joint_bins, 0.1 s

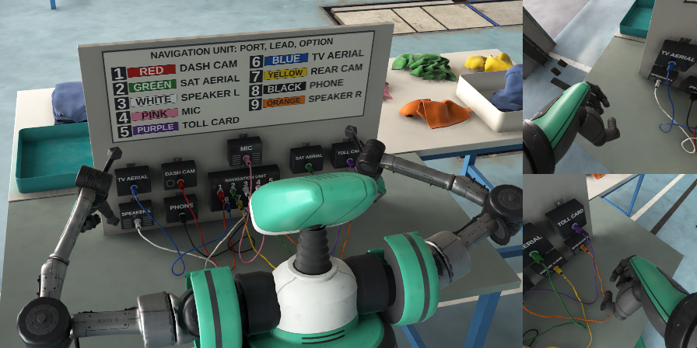R joints 134 74 -109 126 -102 90 -49, 483 -268 214, 27 40 -88, 34 -89 -30, 10, tips 17 29 106, 18 65 108, 6 43 74, -10 40 66, -21 39 59. L joints 148 92 -114 117 -98 90 -97, 459 388 249, 10 -40 -91, -62 -74 26, 12, tips 17 -28 106, 17 -66 108, 6 -43 75, -10 -40 66, -21 -39 59. Torso joints 203. Base. Camera -833 367 1272, 79 -23 -57, -25 -97 3

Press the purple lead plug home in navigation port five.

128 140 131 122 127 127 105 28 128 128 128 128 128 128 128 128 128 128 128 128 128 128 128 128 128 128 128 128 128 128 34 128 128 128 128 128 128 128 128 128 128 128 128 128 128 128 128 128 128 128
